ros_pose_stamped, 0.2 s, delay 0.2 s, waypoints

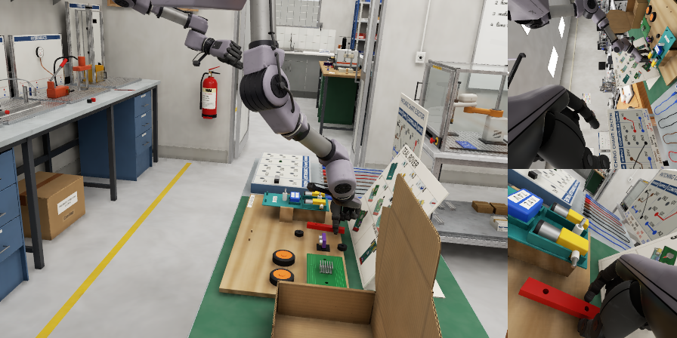R 278 -353 31, 3 2 -100, 90 43 4, 12, tips 15 27 124, 22 66 125, 5 43 75, -11 40 66, -27 38 60. L 397 311 430, 75 -44 -50, 33 90 -30, 23, tips 15 -20 124, 23 -73 126, 5 -43 74, -11 -40 66, -27 -37 59. Base. Camera -700 -1116 597, 61 73 -31, 78 -63 6
right_pose: {position: {x: 0.2782, y: -0.3525, z: 0.0310}, orientation: {x: 0.533, y: 0.846, z: 0.018, w: 0.008}}
right_gripper: {position: 0.0123}
right_thumb: {thumb_x: 0.0150, thumb_y: 0.0272, thumb_z: 0.1245}
right_index: {index_x: 0.0221, index_y: 0.0656, index_z: 0.1253}
right_middle: {middle_x: 0.0050, middle_y: 0.0434, middle_z: 0.0746}
right_ring: {ring_x: -0.0113, ring_y: 0.0398, ring_z: 0.0660}
right_little: {little_x: -0.0271, little_y: 0.0378, little_z: 0.0598}
left_pose: {position: {x: 0.3973, y: 0.3108, z: 0.4301}, orientation: {x: 0.078, y: 0.863, z: -0.214, w: 0.452}}
left_gripper: {position: 0.0225}
left_thumb: {thumb_x: 0.0154, thumb_y: -0.0205, thumb_z: 0.1243}
left_index: {index_x: 0.0228, index_y: -0.0727, index_z: 0.1260}
left_middle: {middle_x: 0.0050, middle_y: -0.0433, middle_z: 0.0743}
left_ring: {ring_x: -0.0113, ring_y: -0.0399, ring_z: 0.0656}
left_little: {little_x: -0.0270, little_y: -0.0374, little_z: 0.0593}
base: {forward: 0.0000, left: 0.0000, turn_left: 0.000}

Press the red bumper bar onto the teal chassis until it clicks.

right_pose: {position: {x: 0.2777, y: -0.3524, z: 0.0308}, orientation: {x: 0.533, y: 0.846, z: 0.017, w: 0.008}}
right_gripper: {position: 0.0053}
right_thumb: {thumb_x: 0.0150, thumb_y: 0.0333, thumb_z: 0.1244}
right_index: {index_x: 0.0221, index_y: 0.0616, index_z: 0.1253}
right_middle: {middle_x: 0.0050, middle_y: 0.0434, middle_z: 0.0747}
right_ring: {ring_x: -0.0113, ring_y: 0.0398, ring_z: 0.0661}
right_little: {little_x: -0.0271, little_y: 0.0377, little_z: 0.0600}
left_pose: {position: {x: 0.3972, y: 0.3109, z: 0.4301}, orientation: {x: 0.078, y: 0.863, z: -0.214, w: 0.451}}
left_gripper: {position: 0.0224}
left_thumb: {thumb_x: 0.0152, thumb_y: -0.0202, thumb_z: 0.1243}
left_index: {index_x: 0.0234, index_y: -0.0725, index_z: 0.1260}
left_middle: {middle_x: 0.0050, middle_y: -0.0433, middle_z: 0.0744}
left_ring: {ring_x: -0.0114, ring_y: -0.0402, ring_z: 0.0653}
left_little: {little_x: -0.0270, little_y: -0.0374, little_z: 0.0594}
base: {forward: -0.0001, left: 0.0000, turn_left: 0.000}
